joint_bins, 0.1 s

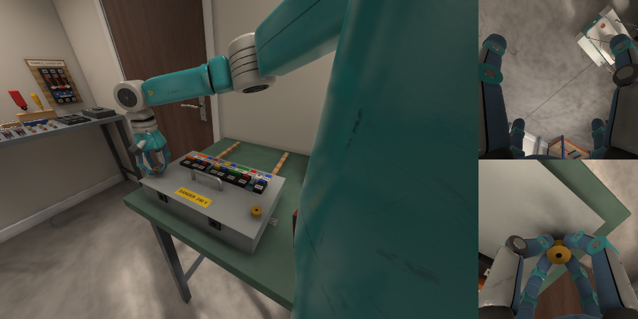R joints 58 43 -61 64 -107 79 -144, 551 -312 92, 0 1 -100, 99 -10 0, 22, tips 0 -16 124, 17 0 124, 0 19 124, -18 0 124. L joints 96 53 -64 83 -76 107 -37, 493 217 448, 0 0 -100, 0 -100 0, 126, tips 0 73 123, 73 0 123, 0 -73 123, -73 0 123. Torso joints 597. Base. Head -60 30. Camera 121 -78 366, 43 -75 -50, -87 -50 0

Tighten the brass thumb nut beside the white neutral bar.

127 128 131 129 126 129 172 12 128 135 125 118 128 124 128 117 123 139 128 123 128 128 128 128 128 128 128 255 128 128 128 128 128 128 128 128 128 128 128 128 128 128 128 128 128 128
